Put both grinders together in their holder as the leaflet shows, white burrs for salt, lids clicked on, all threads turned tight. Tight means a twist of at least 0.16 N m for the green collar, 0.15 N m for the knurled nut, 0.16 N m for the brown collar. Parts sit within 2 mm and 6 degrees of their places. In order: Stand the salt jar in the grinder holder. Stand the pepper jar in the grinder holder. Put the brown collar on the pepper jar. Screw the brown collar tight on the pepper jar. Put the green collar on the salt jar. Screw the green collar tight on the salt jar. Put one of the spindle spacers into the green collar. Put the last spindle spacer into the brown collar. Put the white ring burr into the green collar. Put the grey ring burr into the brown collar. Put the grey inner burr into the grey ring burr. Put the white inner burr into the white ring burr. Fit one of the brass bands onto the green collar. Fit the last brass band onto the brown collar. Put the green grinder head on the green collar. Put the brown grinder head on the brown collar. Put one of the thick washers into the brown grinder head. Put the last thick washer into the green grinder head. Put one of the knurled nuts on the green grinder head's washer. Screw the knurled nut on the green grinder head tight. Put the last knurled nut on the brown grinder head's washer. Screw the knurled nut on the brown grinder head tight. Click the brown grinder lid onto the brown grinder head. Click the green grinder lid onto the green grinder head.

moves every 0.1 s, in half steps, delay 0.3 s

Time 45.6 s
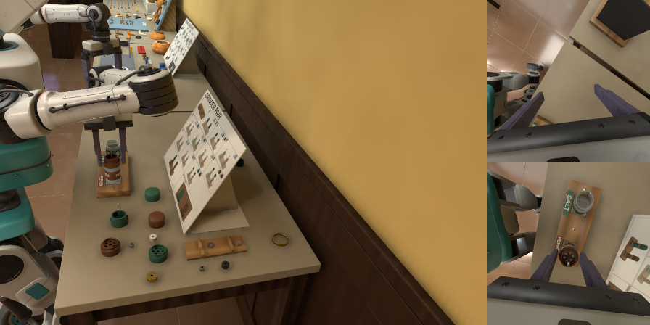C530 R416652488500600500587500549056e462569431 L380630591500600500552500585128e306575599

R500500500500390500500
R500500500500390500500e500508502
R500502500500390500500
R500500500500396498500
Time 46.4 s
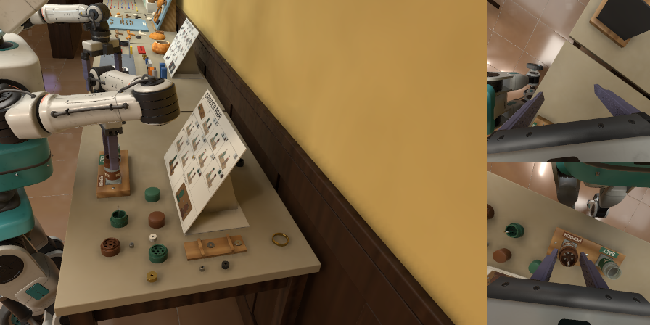C530 R416652488500600500441500581056e463574431 L380630591500600500552500585128e306575599

hold
hold
hold
hold
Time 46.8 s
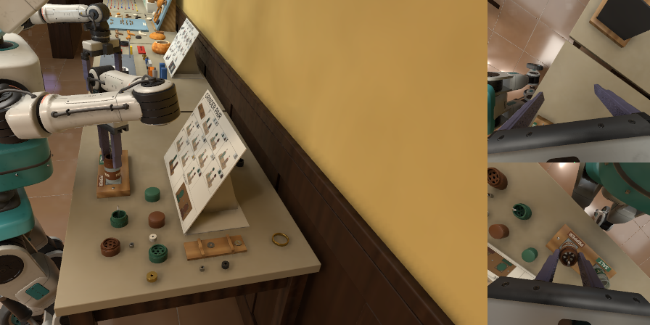C530 R416652488500600500422500563046e463574431 L380630591500600500552500585128e306575599

R500500500500538500500
R500500500500578500500
R500500500500600500500e498488500
R500500500500610500500
R500500500500612500500
R498500500500612502500e497486497
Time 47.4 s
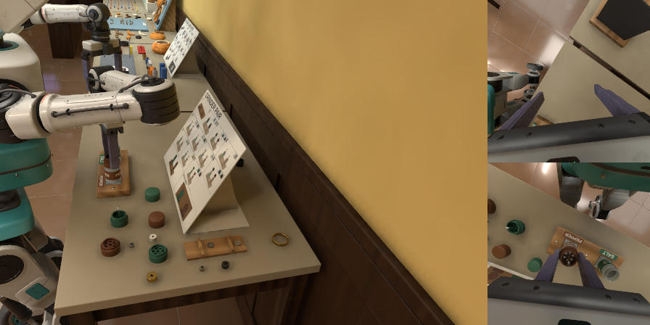C530 R416652488500600500452500588046e463574431 L380630591500600500552500585128e306575599

R498500500500614502500
R498500500500614500500
R498502500500614500500
R500502500502614501500e495488497
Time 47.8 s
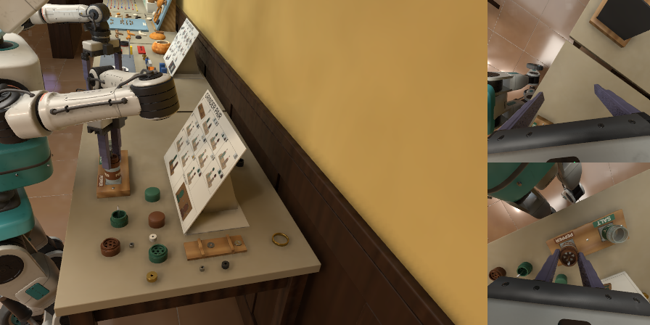C530 R416652488500600500536500593046e463571431 L380630591500600500552500585128e306575599

R500502500502614501500
R499502502500612500500
R499500502500612500500
R500502502500614502500e495484497
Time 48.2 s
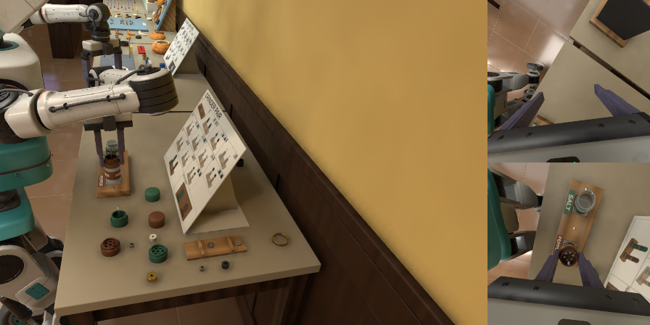C530 R416652488500600500595500532046e462568431 L380630591500600500552500585128e306575599

R500502502502614501500
R499502502502612500500
R499502502500606500500
R500500502500598500500
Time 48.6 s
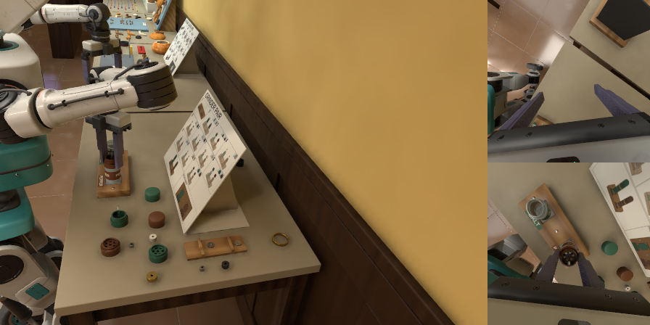C530 R416653488500600500585500448046e461566431 L380630591500600500552500585128e306575599

R500500502502580500500e496488499
R500500502502564500500
R500500502502560500500
R500500502502560500500
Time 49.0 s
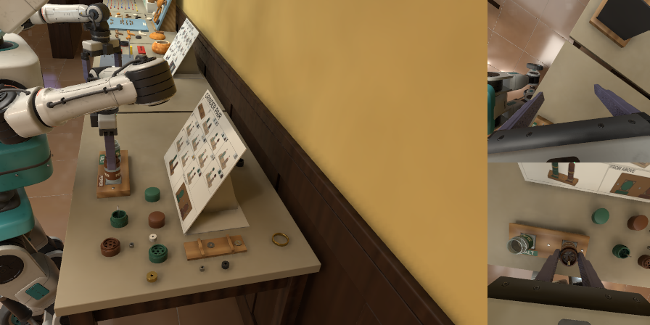C530 R416653488500600499524499403046e460564432 L380630591500600500552500585128e306575599

R500500502500560500500
R500500500500556500500e496488501
R500500500500534500500
R500500500500512500504
